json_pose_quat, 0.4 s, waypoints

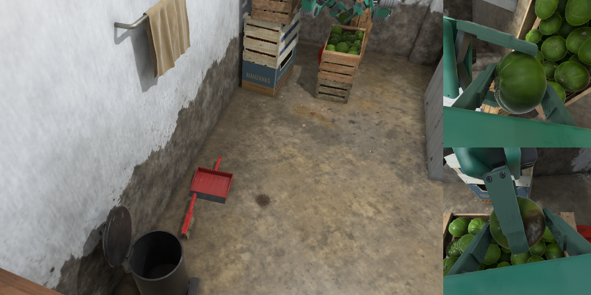R 430 5 566, -13 75 -65, 97 22 6, 91. L 433 -7 556, 21 -72 -66, -11 65 -75, 72. Base. Camera -2406 -68 1758, 66 27 -70, 36 -93 -1
{"right": {"position": [0.430, 0.005, 0.566], "rotation": [0.310, -0.555, -0.718, -0.283], "gripper": 0.091}, "left": {"position": [0.433, -0.007, 0.556], "rotation": [0.075, -0.094, 0.905, -0.407], "gripper": 0.072}, "base": [0.000, 0.000, 0.000]}

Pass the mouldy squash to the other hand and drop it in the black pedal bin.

{"right": {"position": [0.431, 0.004, 0.567], "rotation": [0.310, -0.555, -0.718, -0.284], "gripper": 0.104}, "left": {"rotation": [0.075, -0.093, 0.906, -0.407], "gripper": 0.062}}
